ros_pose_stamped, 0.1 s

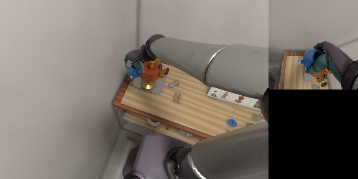R 389 326 369, 1 -1 -100, 51 86 -1, 81, tips 15 0 125, 21 94 126, 4 97 125, -13 95 121, -27 93 108. Base. Camera 5 179 857, 48 18 -86, 35 -94 0
pose: {position: {x: 0.3893, y: 0.3258, z: 0.3694}, orientation: {x: 0.262, y: 0.965, z: -0.006, w: 0.005}}
gripper: {position: 0.0809}
thumb: {thumb_x: 0.0151, thumb_y: -0.0003, thumb_z: 0.1252}
index: {index_x: 0.0211, index_y: 0.0941, index_z: 0.1257}
middle: {middle_x: 0.0038, middle_y: 0.0970, middle_z: 0.1253}
ring: {ring_x: -0.0129, ring_y: 0.0947, ring_z: 0.1215}
little: {little_x: -0.0271, little_y: 0.0925, little_z: 0.1080}
base: {forward: 0.0000, left: 0.0000, turn_left: 0.000}

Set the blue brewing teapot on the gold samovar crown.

pose: {position: {x: 0.4003, y: 0.3224, z: 0.3973}, orientation: {x: 0.153, y: 0.988, z: -0.002, w: 0.002}}
gripper: {position: 0.0660}
thumb: {thumb_x: 0.0149, thumb_y: 0.0316, thumb_z: 0.1242}
index: {index_x: 0.0200, index_y: 0.0768, index_z: 0.1265}
middle: {middle_x: 0.0038, middle_y: 0.0875, middle_z: 0.1253}
ring: {ring_x: -0.0123, ring_y: 0.0888, ring_z: 0.1219}
little: {little_x: -0.0275, little_y: 0.0923, little_z: 0.1079}
base: {forward: 0.0000, left: -0.0001, turn_left: 0.000}
